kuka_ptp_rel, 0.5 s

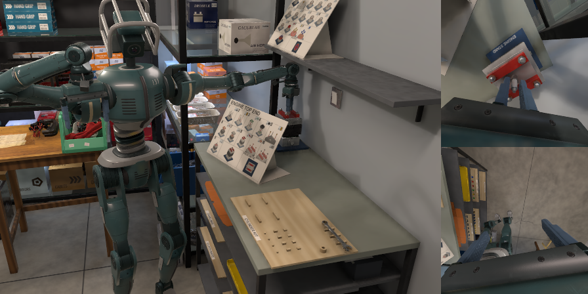R joints 135 63 -101 108 -60 111 -131, 359 -298 418, 0 0 -100, 0 -100 0, 110. L joints 143 101 -110 38 60 -102 139, 148 811 206, 2 0 -100, -40 92 -1, 20. Torso joints 481. Base. Camera 1561 -646 842, -75 54 -40, 58 81 1

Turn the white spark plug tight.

L: PTP_REL {A1 -0.06, A2 -0.07, A3 0.26, A4 -0.11, A5 -0.13, A6 -0.10, A7 0.20}
L: GRIP(0.1)
